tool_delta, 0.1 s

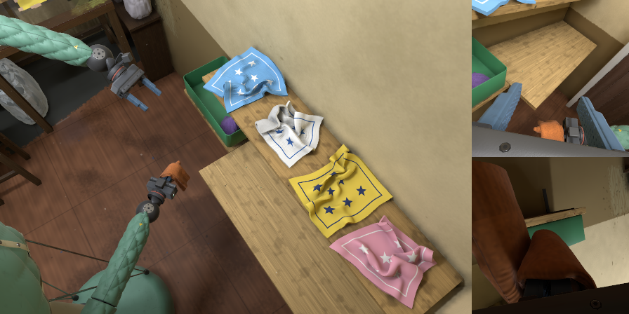R -281 1280 563, 36 17 92, -93 4 36, 4. L -305 951 678, 75 47 -46, -44 -15 -88, 70. Base. Camera 2079, -2 90 43, 100 2 0

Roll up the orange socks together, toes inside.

R507500502499500482498 L501500501 B500500500
